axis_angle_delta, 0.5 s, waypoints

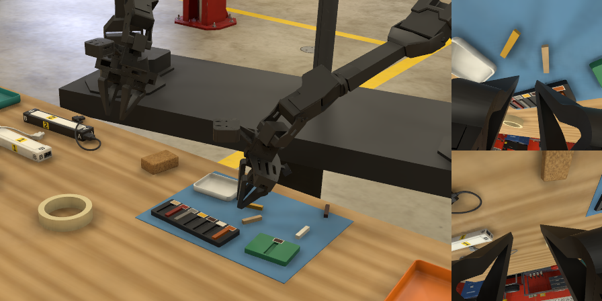R 425 -256 121, 41 -8 -91, 23 97 1, 40. L 507 73 40, 12 -40 -91, 89 44 -8, 24. Camera 1523 501 657, -82 -37 -43, -43 90 3

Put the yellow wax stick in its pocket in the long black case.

right position: 0.0 0.0 0.0; rotation: -0.54 0.84 -0.09 0.1; gripper: 4.0
left position: -4.1 0.3 0.0; rotation: -0.48 -0.22 -0.85 28.6; gripper: 2.4
